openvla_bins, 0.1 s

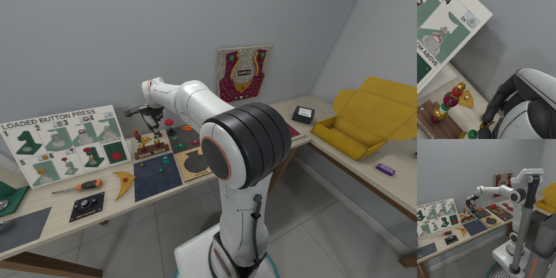R -289 -42 735, -2 73 68, -62 -54 56, 2, tips 25 49 155, 27 81 158, 9 64 89, -15 61 79, -32 60 72. Base. Camera 595, 0 -75 -66

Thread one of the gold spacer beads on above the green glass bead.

128 133 132 128 128 128 0 128 128 128 128 128 128 128 128 128 128 128 128 128 128 128 128 128 128
